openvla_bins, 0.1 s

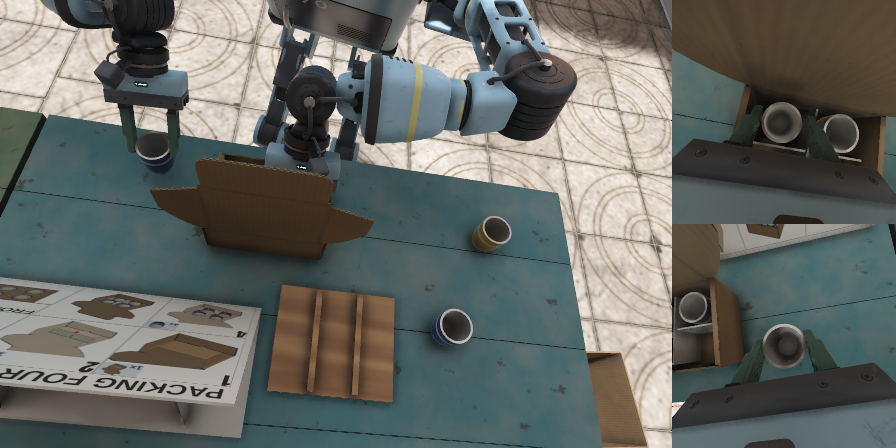R -300 -128 675, -14 83 54, -99 -8 -14, 54. L -69 -6 683, -18 84 51, -98 -14 -12, 58. Base. Camera 697, 16 -41 -90

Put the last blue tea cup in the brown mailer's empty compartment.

145 127 119 128 129 129 114 133 123 118 128 128 128 135 128 128 128
